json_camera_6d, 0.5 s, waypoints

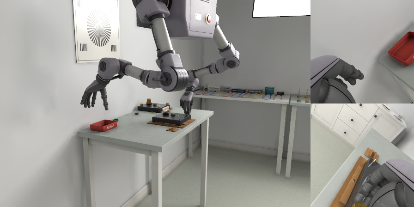R 222 57 1699, 2 98 19, -48 17 -86, 16, tips 14 31 125, 22 62 125, 5 62 125, -11 40 59, -27 38 54. L -275 14 1238, 1 98 19, 78 11 -62, 96, tips 15 12 123, 26 -105 124, 5 -107 125, -16 -106 122, -40 -102 103. Base. Camera 434, 0 -98 -19
{"right": {"position": [0.222, 0.057, 1.699], "rotation": [0.875, 0.078, -0.479, -0.485, 0.173, -0.858], "gripper": 0.016, "thumb": [0.014, 0.031, 0.125], "index": [0.022, 0.062, 0.125], "middle": [0.005, 0.062, 0.125], "ring": [-0.011, 0.040, 0.059], "little": [-0.027, 0.038, 0.054]}, "left": {"position": [-0.275, 0.014, 1.238], "rotation": [0.626, -0.150, 0.766, 0.780, 0.114, -0.615], "gripper": 0.096, "thumb": [0.015, 0.012, 0.123], "index": [0.026, -0.105, 0.124], "middle": [0.005, -0.107, 0.125], "ring": [-0.016, -0.106, 0.122], "little": [-0.040, -0.102, 0.103]}, "base": [0.000, 0.000, 0.000]}

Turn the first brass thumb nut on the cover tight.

{"right": {"position": [0.220, 0.058, 1.698], "rotation": [-0.041, 0.184, -0.982, -0.999, 0.000, 0.042], "gripper": 0.002, "thumb": [0.017, 0.044, 0.121], "index": [0.021, 0.056, 0.123], "middle": [0.005, 0.057, 0.123], "ring": [-0.012, 0.042, 0.056], "little": [-0.027, 0.040, 0.051]}, "left": {"position": [-0.275, 0.014, 1.237], "rotation": [0.625, -0.149, 0.766, 0.780, 0.114, -0.615], "gripper": 0.096, "thumb": [0.015, 0.012, 0.123], "index": [0.026, -0.105, 0.124], "middle": [0.005, -0.107, 0.125], "ring": [-0.016, -0.106, 0.122], "little": [-0.040, -0.102, 0.103]}, "base": [0.000, 0.000, 0.000]}
